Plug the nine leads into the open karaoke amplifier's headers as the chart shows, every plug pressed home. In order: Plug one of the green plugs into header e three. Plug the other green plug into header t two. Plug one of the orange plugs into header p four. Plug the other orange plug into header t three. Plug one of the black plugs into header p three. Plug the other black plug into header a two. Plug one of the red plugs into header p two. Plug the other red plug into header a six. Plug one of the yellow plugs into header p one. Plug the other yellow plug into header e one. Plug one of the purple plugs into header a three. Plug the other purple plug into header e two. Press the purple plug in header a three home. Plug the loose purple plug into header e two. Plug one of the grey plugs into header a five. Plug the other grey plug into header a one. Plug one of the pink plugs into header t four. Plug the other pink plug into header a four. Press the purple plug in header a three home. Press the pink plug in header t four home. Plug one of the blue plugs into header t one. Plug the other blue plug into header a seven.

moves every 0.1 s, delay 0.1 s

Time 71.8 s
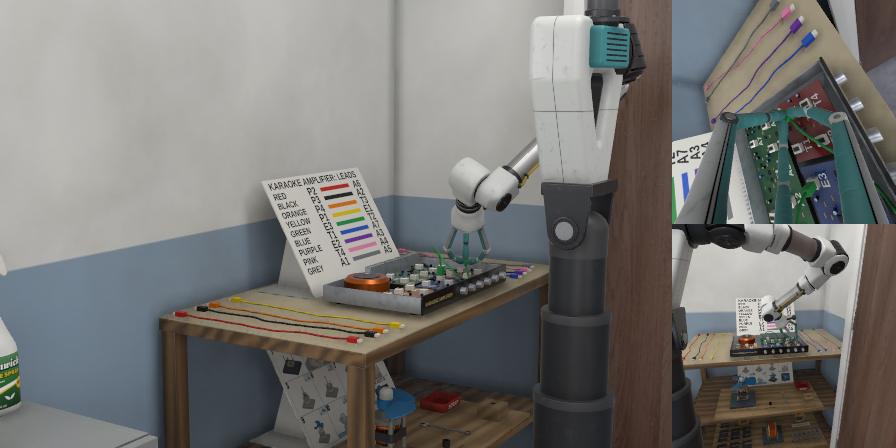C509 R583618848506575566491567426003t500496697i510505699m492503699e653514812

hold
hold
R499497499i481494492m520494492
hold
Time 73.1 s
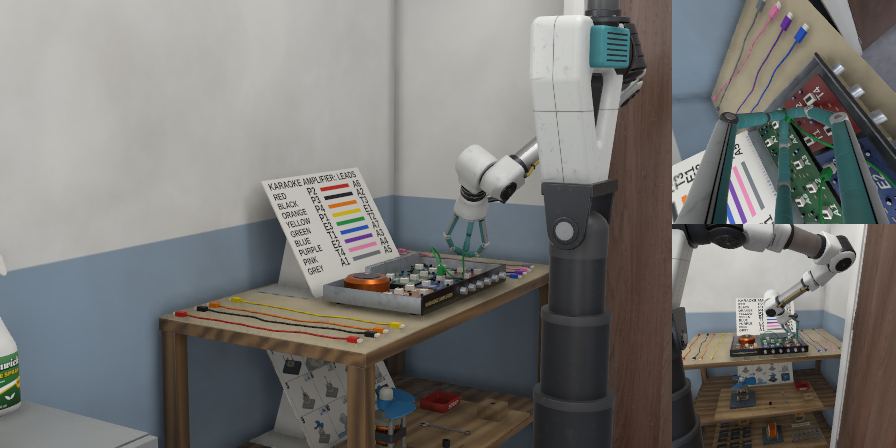C509 R583613848500578563467560427004t500495697i510506699m492504699e661511811

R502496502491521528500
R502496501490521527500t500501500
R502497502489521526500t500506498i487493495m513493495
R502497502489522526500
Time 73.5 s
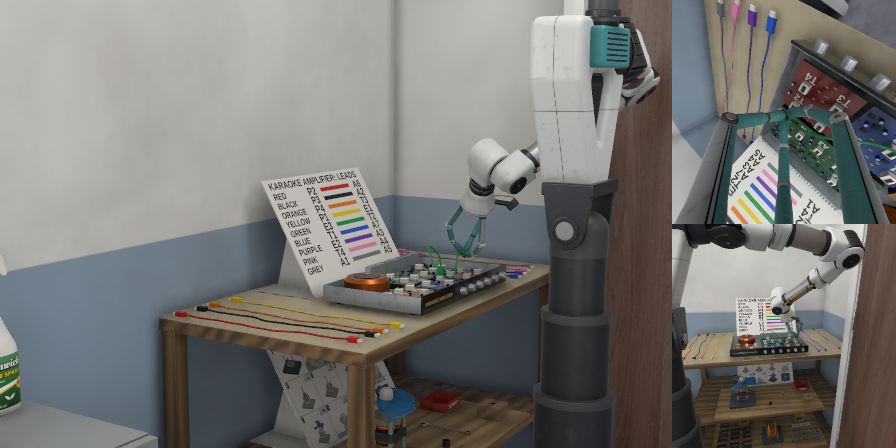C509 R583613849489581557435537434003t500496698i510505699m493504698e669508808

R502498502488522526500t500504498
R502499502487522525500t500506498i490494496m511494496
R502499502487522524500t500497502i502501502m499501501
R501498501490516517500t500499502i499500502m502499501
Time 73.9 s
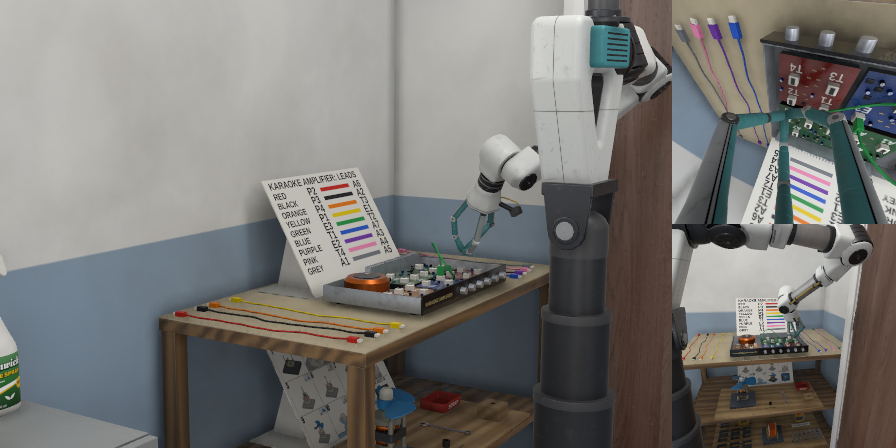C509 R582613850478584550413508450000t500497697i506503697m495503698e676506805

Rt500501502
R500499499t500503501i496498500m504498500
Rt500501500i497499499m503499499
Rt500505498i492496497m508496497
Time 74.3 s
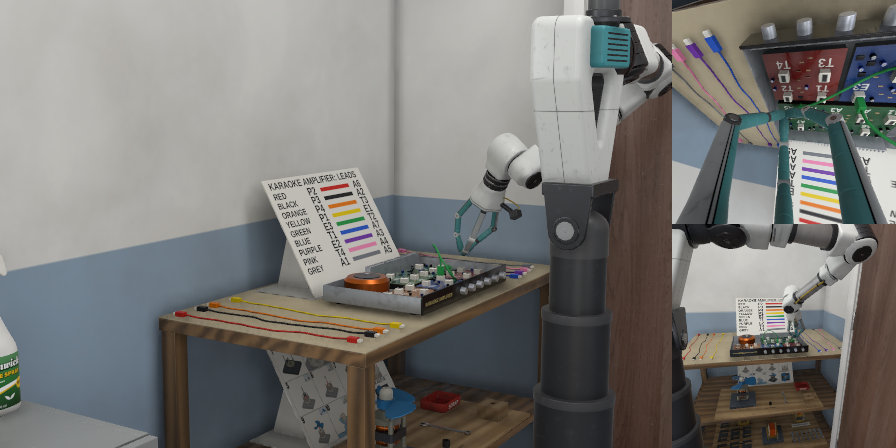C509 R582613850473584547408490463000t500496700i507504700m494503700e679504804

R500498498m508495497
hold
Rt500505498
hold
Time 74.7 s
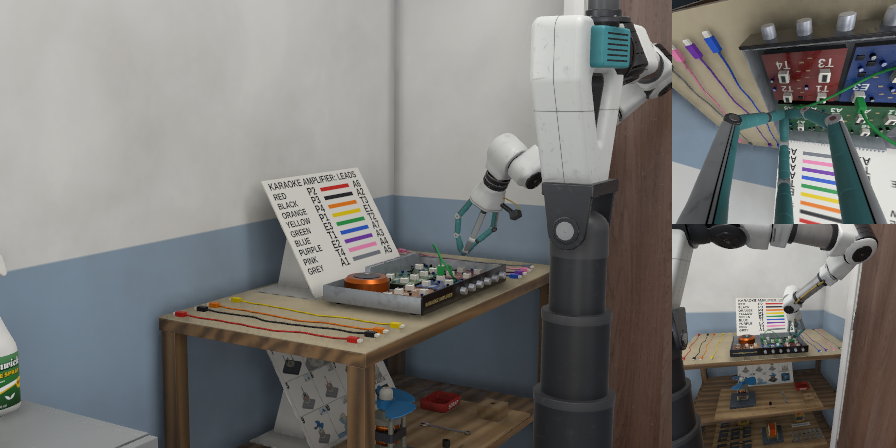C509 R582613850473584547408490463000t500496700i506503700m495503700e679504804

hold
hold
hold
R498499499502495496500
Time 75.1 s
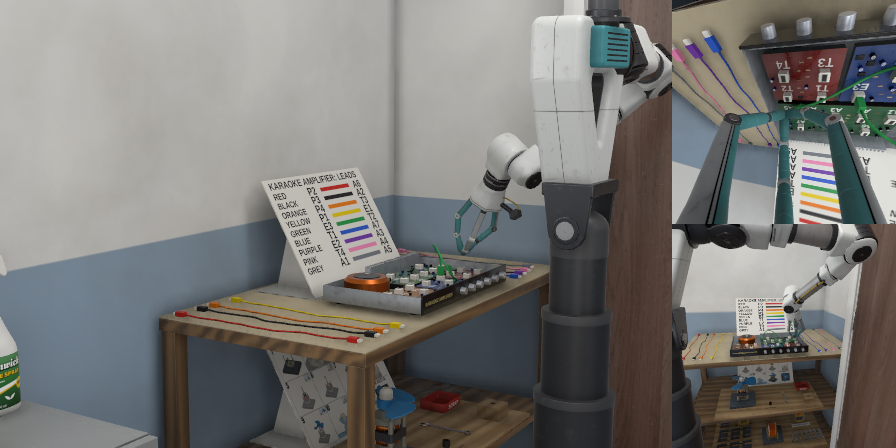C509 R582613850473584547408490463000t500496700i506504700m495503700e679504804

R495499500504489492500t500501499i497498498m504498498
R492499500506482486500t500493499i503502499m497502498
R489499501508476482500t500487500i509505500m491506499
R487499501509471479500t500488500i509506500m490506500
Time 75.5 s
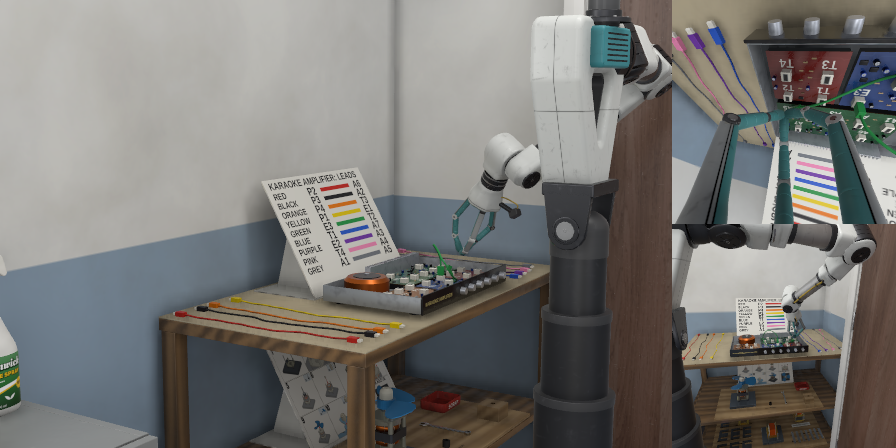C509 R581613850474585547411498454001t500494699i506504699m494503699e677505804

R486499501509468477500i507504501m493504501
R486500501509467476500t500498500
R486500501509466475500i501500500
R488503501509466475500
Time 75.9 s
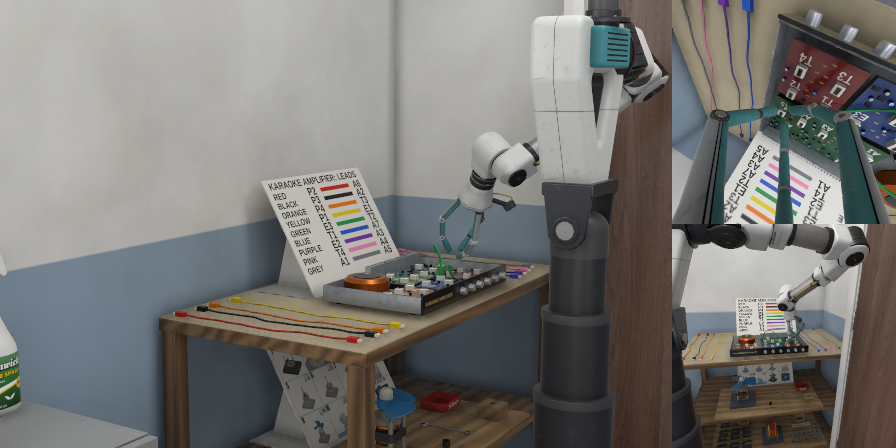C509 R577613851479586547434523429023t500482699i515509700m485509699e671507807

R490504500508467475500
R492507500507470478500
R495508499505474481500
R498508499504479485500e487501504
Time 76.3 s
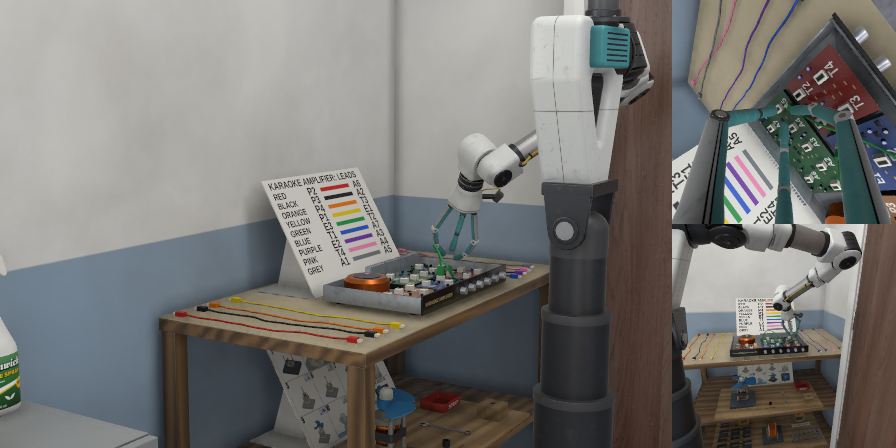C509 R574615852486587548473543414024t500482699i516509699m485509700e664509810

R500506498502485489500
R500503499502491494500
R500501498501496497500
hold
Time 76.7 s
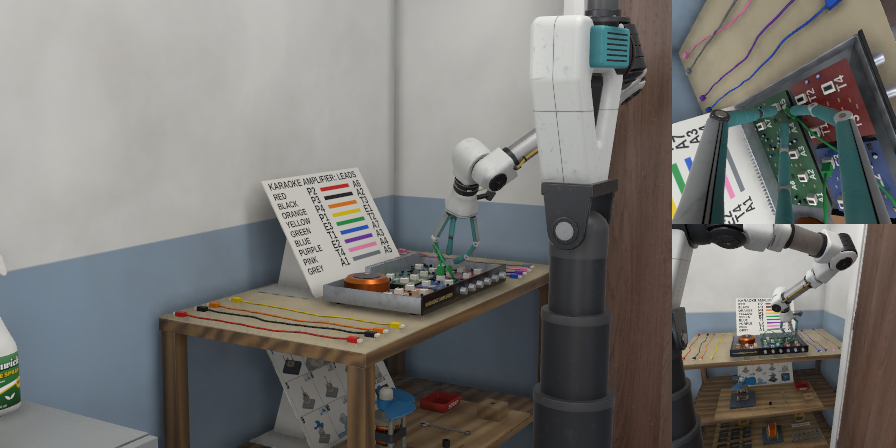C509 R573618852489587548497548412024t500482699i516509699m485509700e661509811

hold
hold
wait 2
R500502500497502502500
R499506501495504503500
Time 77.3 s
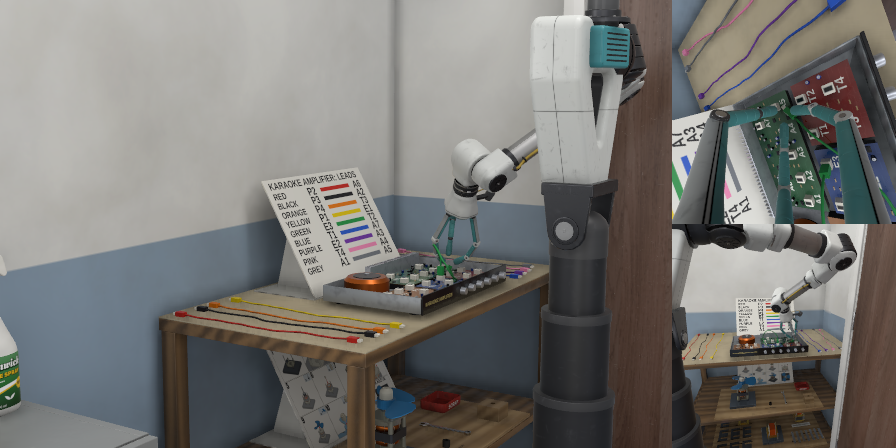C509 R573618852489587548499548412024t500482699i516509699m485509700e661510811

R500509501495505503500
R500509500
R500507499
R500505498500500501500
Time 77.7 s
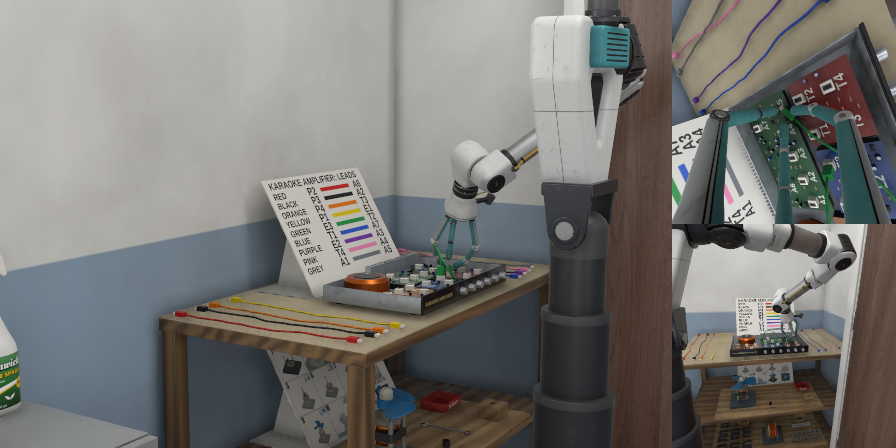C509 R573621852488589545494544410024t500482699i516509699m485509700e660510811

hold
hold
hold
hold
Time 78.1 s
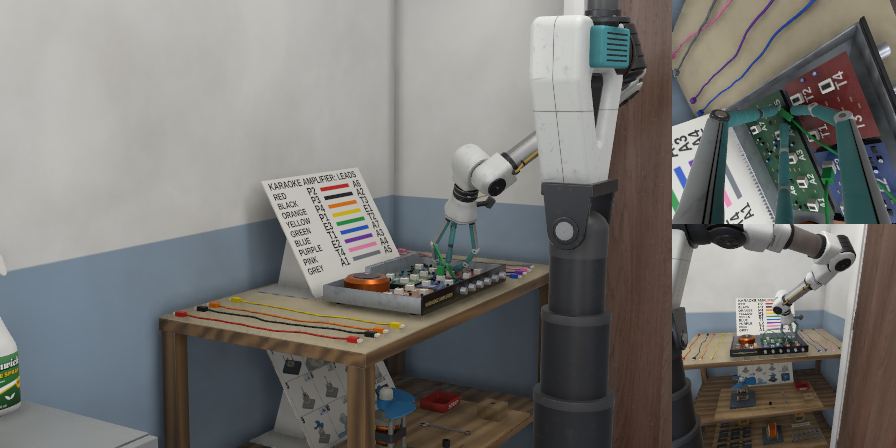C509 R573623852488589544493544410024t500482699i516509699m485509700e660510811

Rt500505500i496498500m504497500
Rt500509500
Rt500504500i496498500m504497500
Rt500504500i496498500m504497500
Rt500499500i496498500m504498500
